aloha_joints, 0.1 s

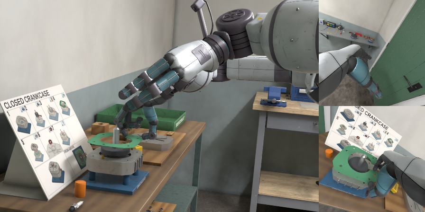R joints 112 32 -89 119 46 -91 91, 686 16 994, 6 2 -100, 100 -8 5, 28, tips 24 25 135, 24 92 139, 9 54 87. L joints 78 114 -41 138 49 -78 153, 533 590 1235, 79 4 -61, 8 -100 4, 119, tips 21 14 152, 30 -130 154, 6 -130 154. Torso joints 440. Base. Camera 272 1553 1380, 21 -96 -17, -97 -23 7
[1.366, 1.981, -0.721, 2.414, 0.860, -1.366, 2.674, 1.00, 0.021, 0.014, 0.152, 0.030, -0.130, 0.154, 0.006, -0.130, 0.154, 1.954, 0.565, -1.545, 2.075, 0.794, -1.582, 1.588, 0.24, 0.024, 0.025, 0.135, 0.024, 0.092, 0.139, 0.009, 0.054, 0.087, 0.440, 0.000, 0.000, 0.000]

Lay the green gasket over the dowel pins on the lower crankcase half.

[1.366, 1.981, -0.721, 2.414, 0.860, -1.366, 2.674, 1.00, 0.021, 0.013, 0.152, 0.030, -0.130, 0.154, 0.006, -0.130, 0.154, 1.947, 0.567, -1.549, 2.077, 0.785, -1.579, 1.592, 0.22, 0.024, 0.026, 0.136, 0.024, 0.091, 0.138, 0.009, 0.054, 0.088, 0.440, 0.000, 0.000, 0.000]
